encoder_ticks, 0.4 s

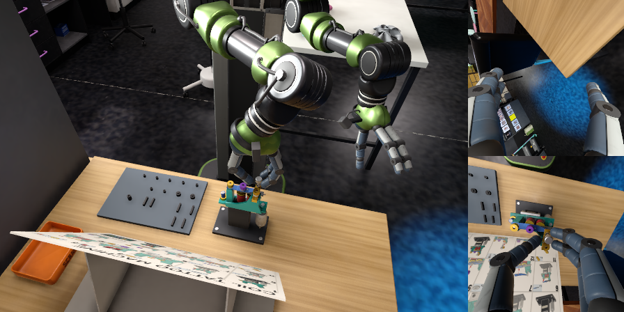R joints -41 39 56 -32 -111 -68, 546 133 1050, -4 8 -100, -21 97 9, 14, tips 0 -16 145, 12 15 147, -12 15 147. L joints 29 -16 118 0 -97 0, 413 404 1008, 61 33 -72, -63 -34 -69, 126, tips 0 75 145, 12 -74 147, -12 -74 147. Torso joints 816. Base. Camera 952 165 1533, -68 -13 -72, -20 98 1
1577,2492,2680,1686,788,1269,14,0,-16,145,12,15,147,-12,15,147,2376,1861,3390,2047,940,2045,126,0,75,145,12,-74,147,-12,-74,147,816,0,0,2048

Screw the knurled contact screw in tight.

1561,2465,2736,1632,837,1143,14,0,-16,146,12,15,147,-12,16,147,2375,1861,3391,2047,940,2046,126,0,75,145,12,-74,147,-12,-74,147,816,0,0,2048
